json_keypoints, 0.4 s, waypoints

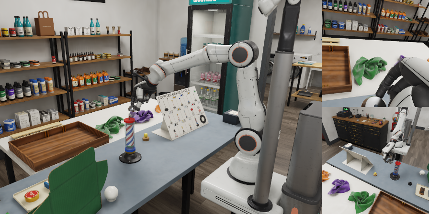R 698 94 260, 19 31 -93, 85 -53 -1, 29, tips 22 32 159, 23 101 161, 9 64 89, -14 61 79, -31 60 73. Base. Camera -293 992 714, 63 -71 -32, -75 -66 1
{"arm": {"points": [676.2, 56.4, 371.6, 677.6, 106.9, 260.0, 719.4, 80.9, 259.6], "thumb": [22.1, 31.8, 159.4], "index": [22.6, 100.9, 160.9], "middle": [8.9, 63.7, 89.3], "ring": [-14.2, 61.4, 79.4], "little": [-31.3, 59.8, 72.5]}, "base": [0.0, 0.0, 0.000]}

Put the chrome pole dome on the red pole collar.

{"arm": {"points": [615.0, 95.2, 395.8, 634.7, 136.3, 283.5, 656.9, 110.5, 283.1], "thumb": [23.6, 42.5, 156.7], "index": [24.7, 90.3, 157.5], "middle": [8.9, 63.4, 89.1], "ring": [-14.6, 61.1, 79.5], "little": [-30.6, 59.4, 73.1]}, "base": [0.0, -0.1, 0.000]}
